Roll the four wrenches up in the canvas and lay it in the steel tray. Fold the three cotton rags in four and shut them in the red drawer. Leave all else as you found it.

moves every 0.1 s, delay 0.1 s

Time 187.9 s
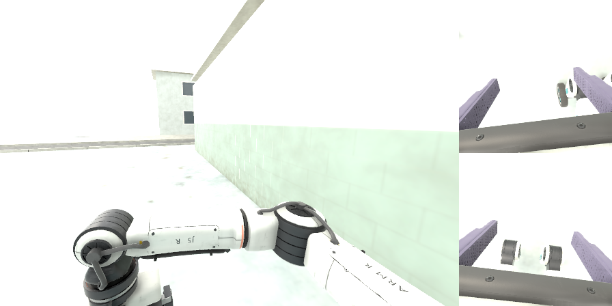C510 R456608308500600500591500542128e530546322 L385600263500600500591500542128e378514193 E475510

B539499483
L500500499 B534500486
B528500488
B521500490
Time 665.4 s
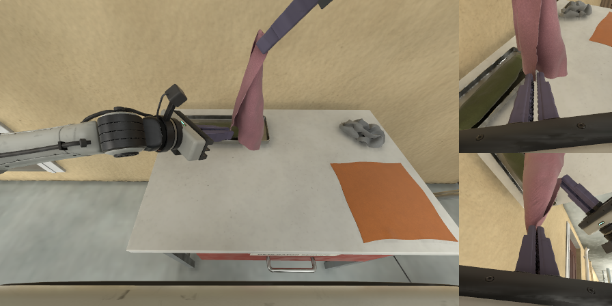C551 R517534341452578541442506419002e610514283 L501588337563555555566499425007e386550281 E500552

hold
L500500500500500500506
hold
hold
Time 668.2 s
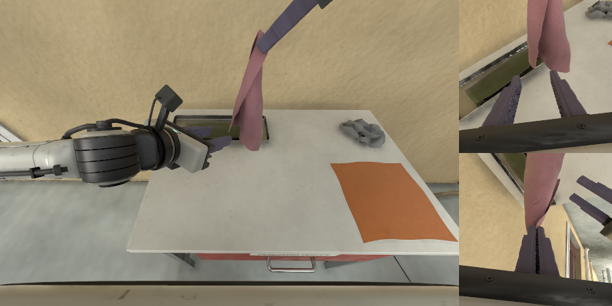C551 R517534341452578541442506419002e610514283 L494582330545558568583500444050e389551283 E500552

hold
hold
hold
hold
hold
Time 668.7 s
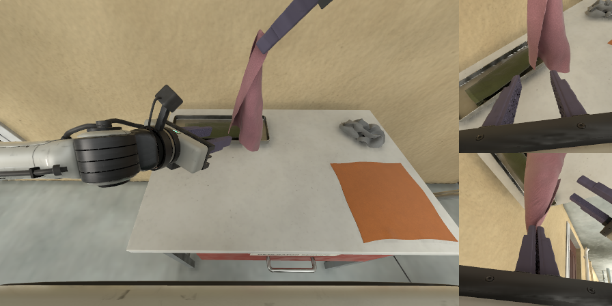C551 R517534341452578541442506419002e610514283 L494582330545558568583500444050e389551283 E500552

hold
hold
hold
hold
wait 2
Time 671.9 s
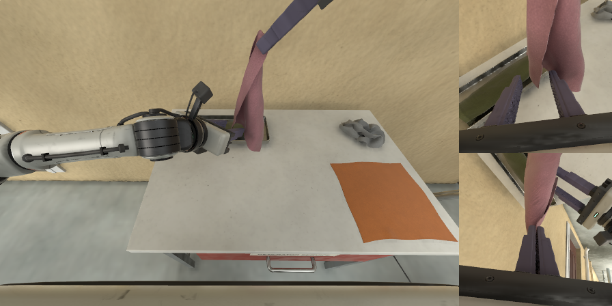C551 R517534341452578541442506419002e610514283 L504589344545558568583500444047e398555290 E500552

hold
hold
hold
hold
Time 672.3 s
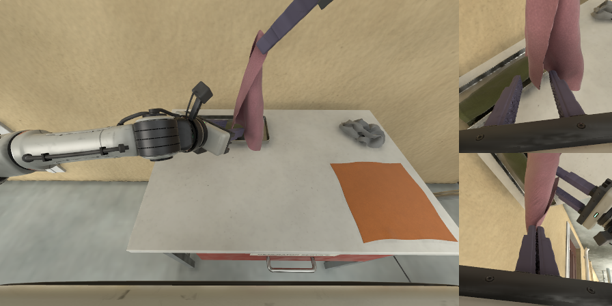C551 R517534341452578541442506419002e610514283 L504589344545558568583500444047e398555290 E500552

hold
hold
hold
hold
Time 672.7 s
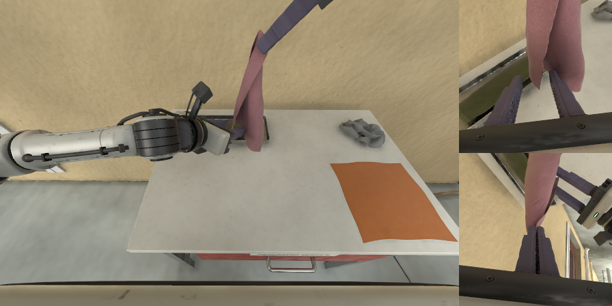C551 R517534341452578541442506419002e610514283 L503589344545558568583500444047e398555290 E500552

hold
hold
L501500501500500500492
L501500501500500500479
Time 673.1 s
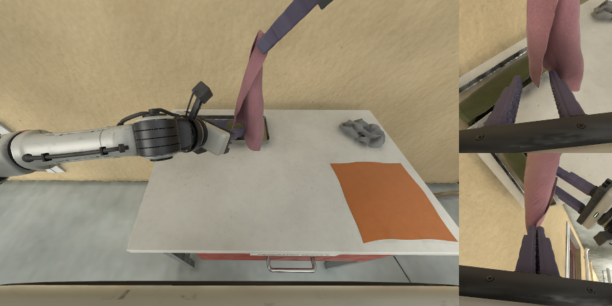C551 R517534341452578541442506419002e610514283 L504589344545558568583500444047e399555290 E500552

L502501501
L502501502500500500472
L503501503
L502501503500500500497
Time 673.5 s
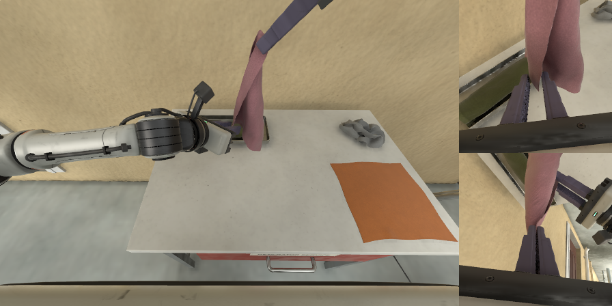C551 R517534341452578541442506419002e610514283 L504589345545558568583500444019e400555290 E500552

L502501502
hold
hold
L500500500
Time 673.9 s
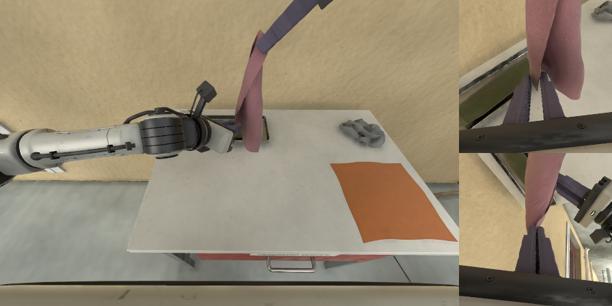C551 R517534341452578541442506419002e610514283 L505589346545558568583500444016e400555291 E500552

hold
hold
hold
hold
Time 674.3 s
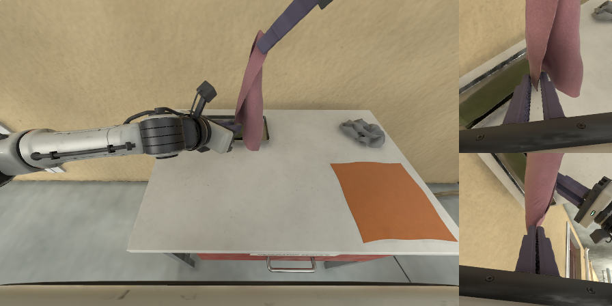C551 R517534341452578541442506419002e610514283 L505590346545558568583500444016e400555291 E500552

hold
L500500500500500500492
hold
hold
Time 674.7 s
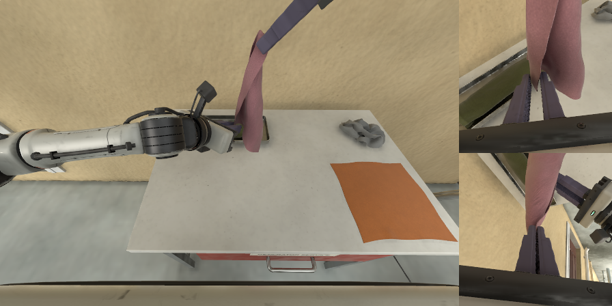C551 R517534341452578541442506419002e610514283 L505589346545558568583500444016e400555291 E500552

hold
hold
hold
L500500500500500500495
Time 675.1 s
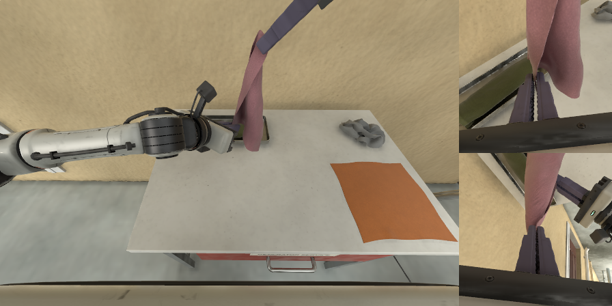C551 R517534341452578541442506419002e610514283 L505589346545558568583500444006e400555291 E500552

hold
hold
hold
hold
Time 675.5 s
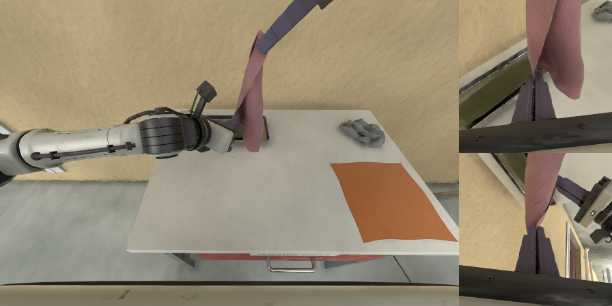C551 R517534341452578541442506419002e610514283 L505589346545558568583500444002e400555291 E500552

hold
hold
hold
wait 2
R499500500498502501500 L496498500500501501500
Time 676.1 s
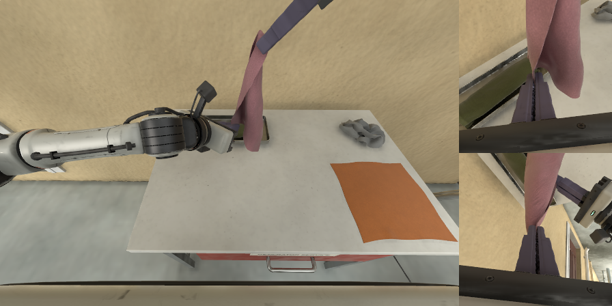C551 R517534341452578541442506419002e610514283 L505589346545558568583500444002e400555291 E500552

R499500500496505503500 L491496499500502503500
R498500499495508505500 L487494498500503505500
R498500499494510506500 L484493498500504506500
R498500499492512507500 L482492498499504507500
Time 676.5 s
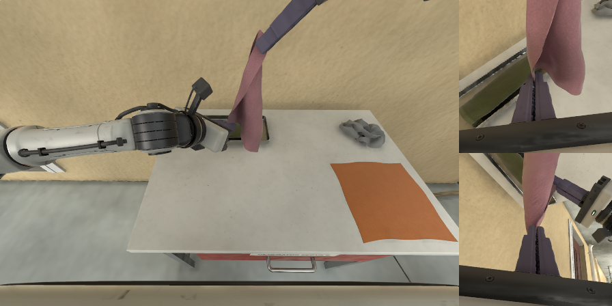C551 R516534341451577541434498425002e610514283 L501588345545560566581505441002e396551289 E500552

R498500499491513507500 L481491498499504507500e487480495
R498500499491513508500 L480491498500504508500e487481494
R497500499492513508500 L480492497500505508500e487484492
R497500499492513508500 L481491497499505508500e487484492
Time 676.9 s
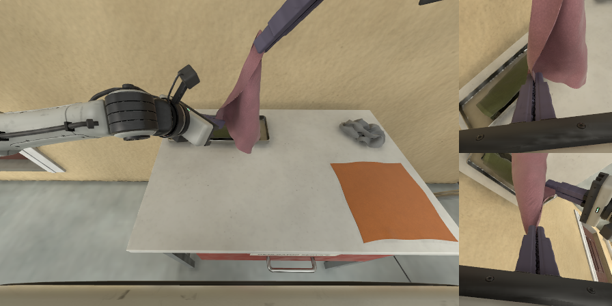C551 R515534341450577540422481440002e610514283 L492584344542565563576513436002e390543286 E500552

R497500499491513507500 L482491498499504507500e490485493
R497500499491513507500 L482490498500504508500e490485493
R497500499491513508500 L482490498500505508500
R497500499492513508500 L483491498499505508500
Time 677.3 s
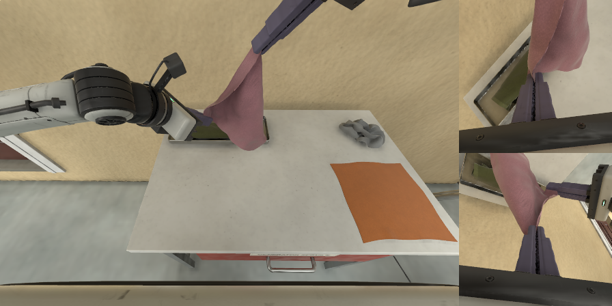C551 R514534340450577540416467457002e610513283 L485580343539570560570520432002e386538284 E500552

R497500499491512507500 L483490499499504507500
R497501499491512507500e499495499 L483490498500504507500
R496501499491513507500 L483489498500505507500
R497501499490513507500 L484488497499506508500
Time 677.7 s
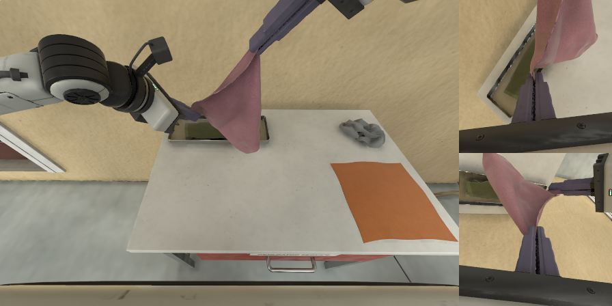C551 R512535340449576540414452482002e609512283 L477575342535575557561528426002e382532279 E500552

R497502499490512507500 L484488498499505507500
R496503500490512507500 L484488499499505507500
R495503499490512507500 L484487498499505507500
R496503499490512507500 L484487498499505507500
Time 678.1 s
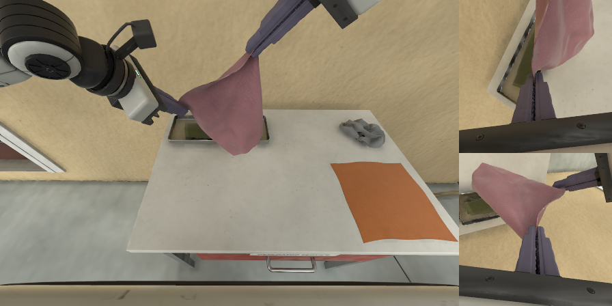C551 R511535339448576538419442506002e608512284 L470570341531579553552533421002e380528277 E500552

R496503499491513507500 L485488498499505507500
R496504500491513507500 L486488498499505507500
R495504499490512507500 L486488498499505507500
R496504499490512507500 L486490499499505507500
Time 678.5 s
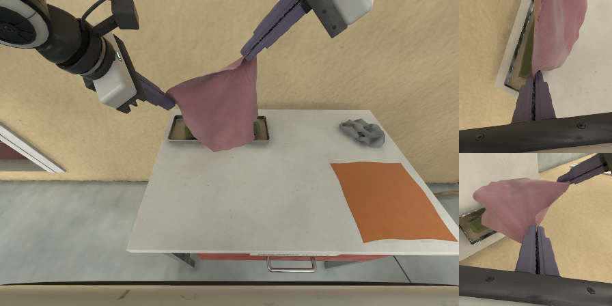C551 R509537339447576538428437527002e608512284 L464565340527582550543536417002e379526275 E500552

R496504500490512507500 L487490499500505508500
R496505499490512507500e500498499 L488491498500505507500
R496505499490513507500 L490491498499505507500
R496504499491513506500 L490492499498505506500
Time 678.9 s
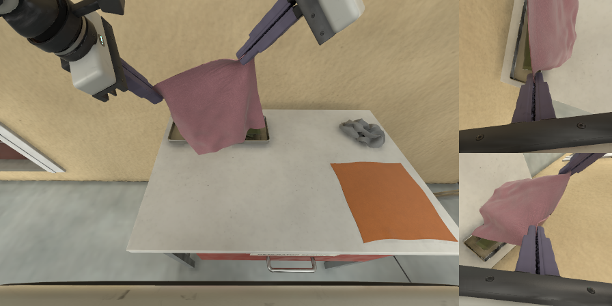C551 R507539339446576536444436552002e608512284 L457560340521586547531540414002e379523275 E500552

R496506499490512506500 L491493499498504506500
R495507499490512506500 L491494499499504506500
R496507500490513506500 L491494498499504505500
R496507499490513506500 L491494498499504505500e500493498
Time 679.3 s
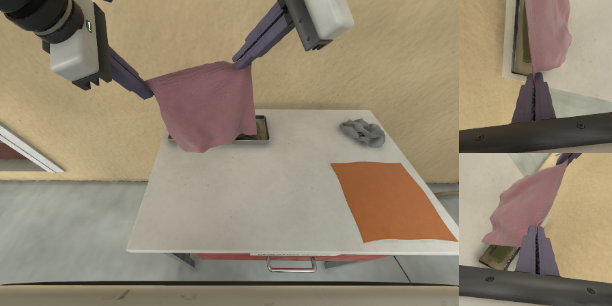C551 R505542338446576535461440570002e607513285 L454557339517588544521540411002e380521275 E500552

R496508499490512506500 L491494499499504506500
R496509499490512506500 L492494499498505506500
R496510500490513506500 L492495499498505505500
R495510499490513506500 L493496499499504505500
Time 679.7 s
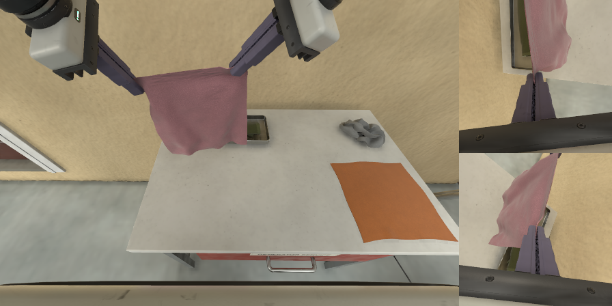C551 R503545338445576534482449584002e606514286 L450554338512590541512539409002e380518275 E500552

R495510499490513506500 L493496499499504505500
R496510499490512506500e500500500 L494496499499504505500
R497510499491511505500 L495497499498503505500
R498507500493509504500 L496498500499503504500
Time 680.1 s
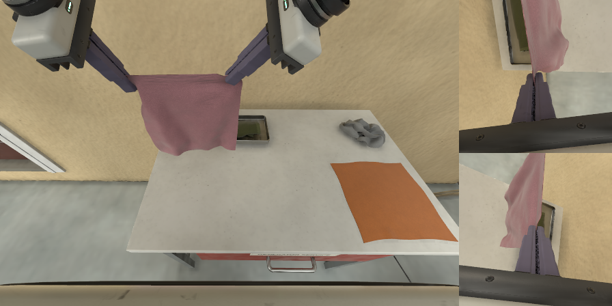C551 R501549338444576533500460592002e606514286 L447552338509592539505539408002e381517276 E500552

R499506500495506503500 L497498500499502503500
R500503500498503501500
hold
hold
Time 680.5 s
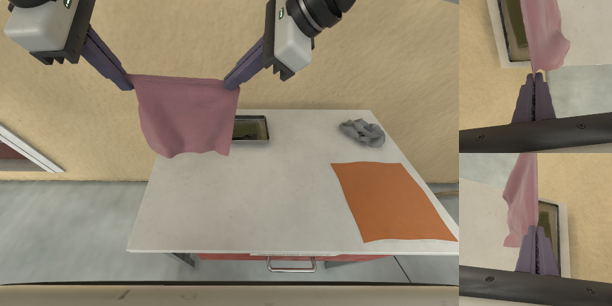C551 R500552338444576533511468594002e606515286 L446552338505593537500537407002e382516277 E500552

hold
R500500500
hold
hold
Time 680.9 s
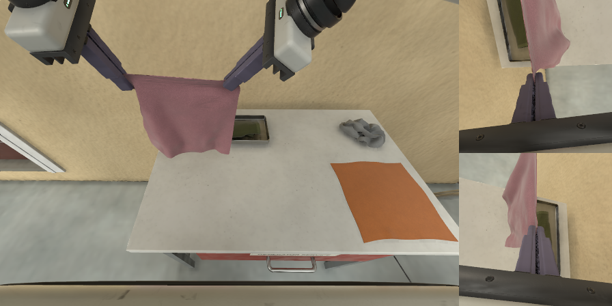C551 R500552338444576533511467594002e606515287 L446552338505593537500537407002e382516277 E500552

hold
hold
hold
hold
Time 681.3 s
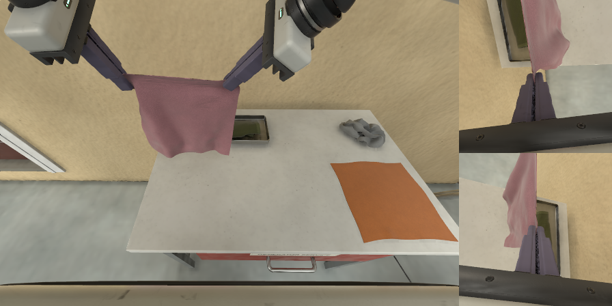C551 R500552338444576533511467594002e606515287 L446552338505593537500537407002e382516277 E500552

hold
hold
hold
hold
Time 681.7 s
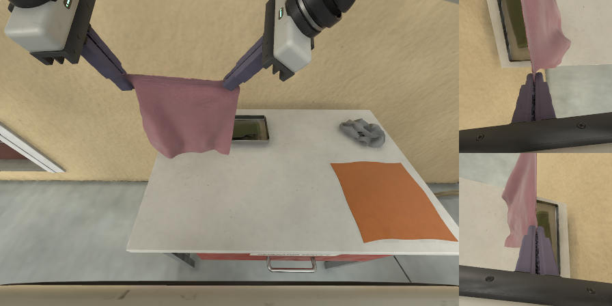C551 R500552338444576533511467594002e606515287 L446552338505593537500537407002e382516277 E500552

hold
hold
R501505501499500500500 L500505501
R502510502 L500511503499501500500
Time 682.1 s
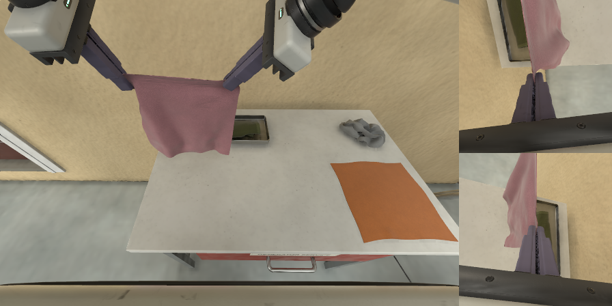C551 R500552338444576533511467594002e606515287 L446552338505593537500537407002e382516277 E500552

R502515503499500500500 L500517503498501500500
R502519503499500499500 L501520503497500500500
R502521502498500499500 L501522501496500500500
R502523500 L501523500496500500500
